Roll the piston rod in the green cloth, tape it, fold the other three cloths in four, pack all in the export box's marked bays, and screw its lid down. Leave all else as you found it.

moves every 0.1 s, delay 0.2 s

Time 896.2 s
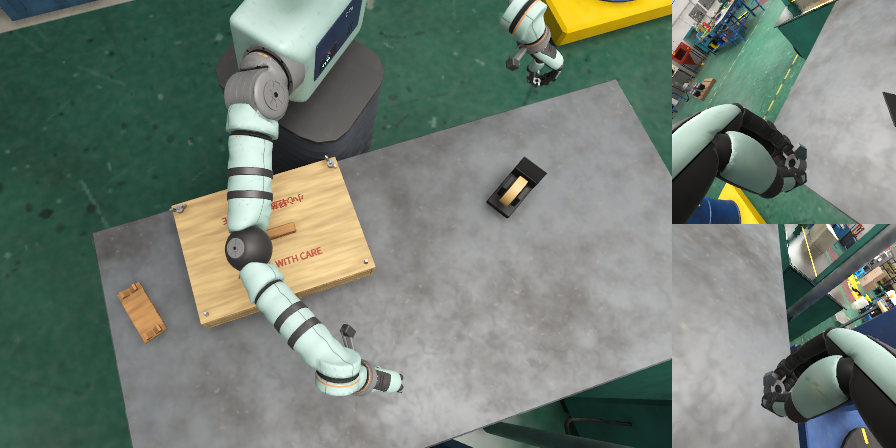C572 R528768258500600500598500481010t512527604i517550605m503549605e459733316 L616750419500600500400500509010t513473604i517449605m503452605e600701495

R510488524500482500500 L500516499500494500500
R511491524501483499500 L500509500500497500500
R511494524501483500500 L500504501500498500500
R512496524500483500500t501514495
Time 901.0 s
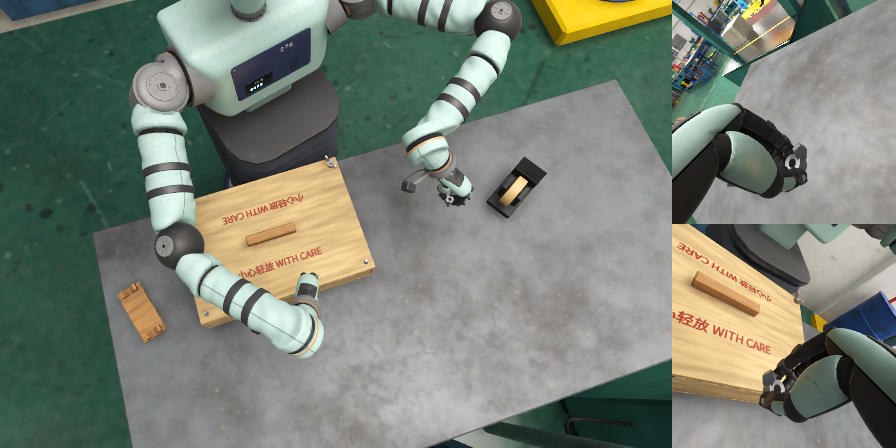C572 R475761296500600500525500597010t515527604i518551605m503549605e411729318 L557761346500600500409500541010t513473605i517449605m503453605e574705414

B490476450
B492481461
B494487472
B497493484
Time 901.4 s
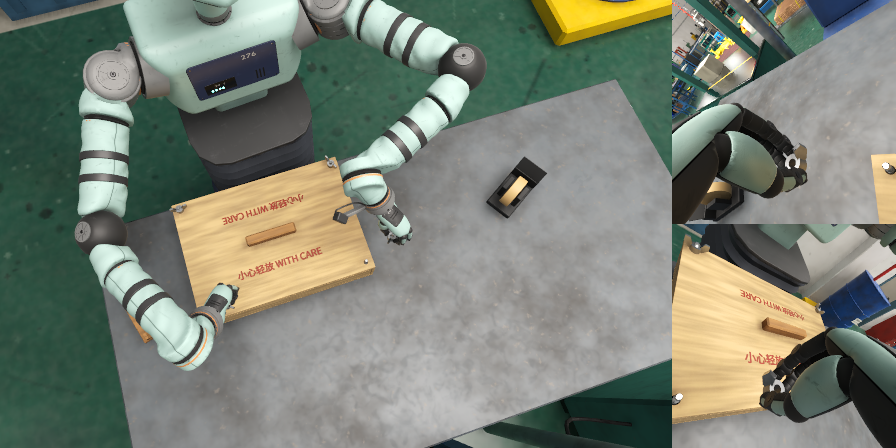C572 R435761293500600500542500591010t514527605i518551605m503549605e382729324 L525761327501600500418500557010t513473605i517449605m503453605e557705394

hold
hold
hold
hold
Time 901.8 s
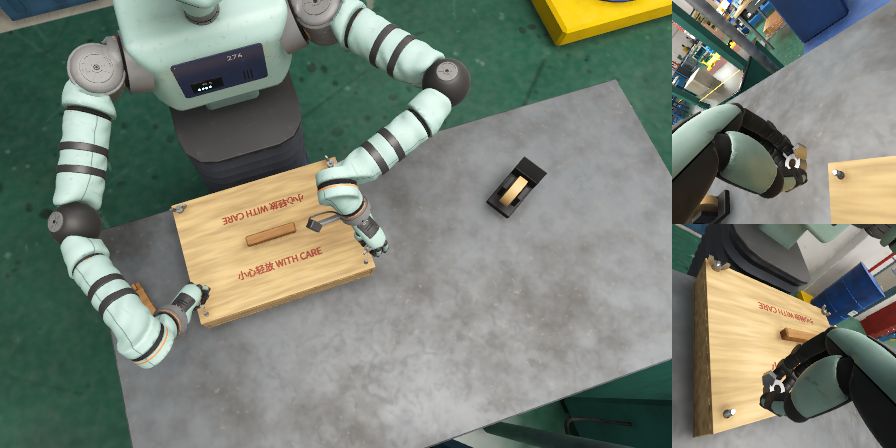C572 R430761293500600500545500589010t514527605i518551605m503549605e378729326 L520761325500600500420500560010t513473605i517449605m503453605e554705391

hold
R497502501 L497502501
R497508500 L498507500
R498513499 L499512498
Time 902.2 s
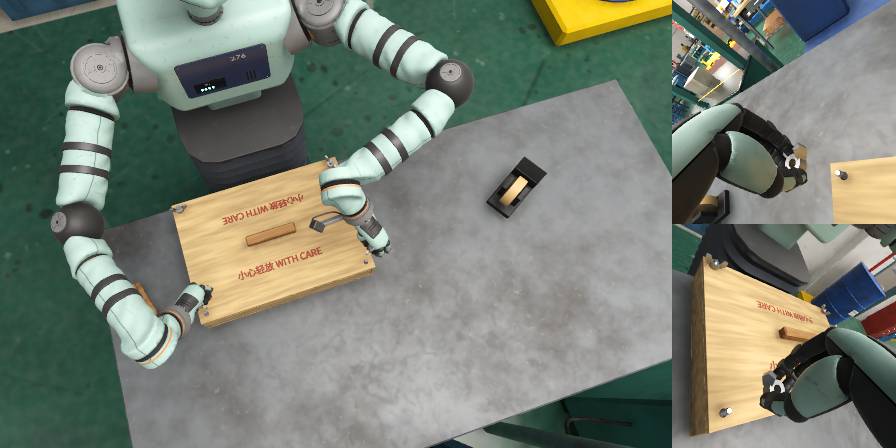C572 R430762293500600500545500589010t514527605i518551605m503549605e377729326 L521762325500600500420500560010t513473605i517449605m503453605e554705391

R498516499 L499515497
R498518499 L499517498
R497518499t499511496m501496498 L498517498
R496518499 L498517499
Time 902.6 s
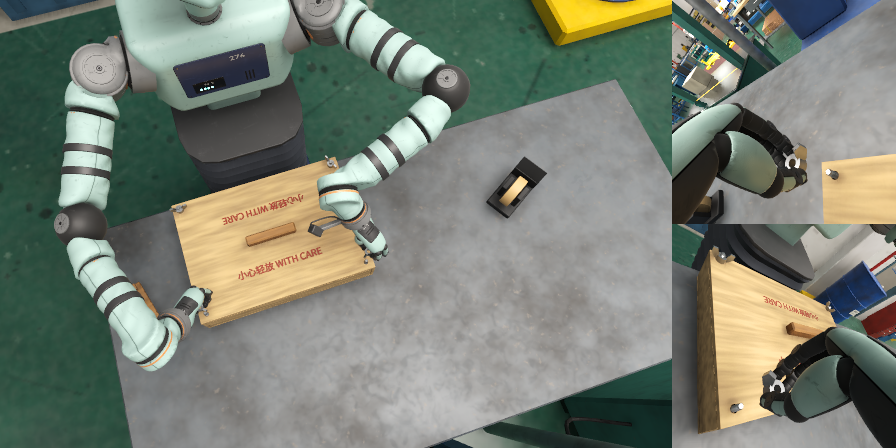C572 R429768292500600500545500589010t514527605i518551605m503549605e378733327 L520768323500600500420500559010t513473605i517449605m503453605e553709389

R497516500 L498517500
R499512501 L499512500
R500507501 L500507501
R500502501
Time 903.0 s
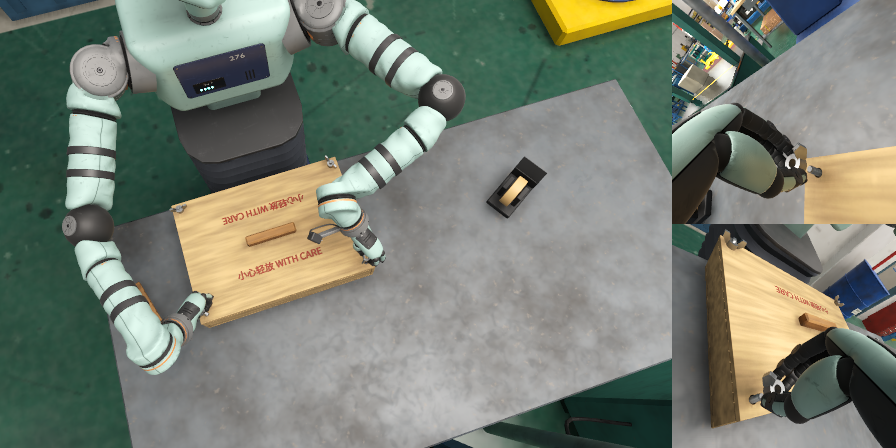C572 R428777291500600500545500589010t513527604i518551605m504550605e379737328 L520776322500600501420500559010t513473605i517449605m503453605e552714388

hold
L499498501
R499499502
hold
hold
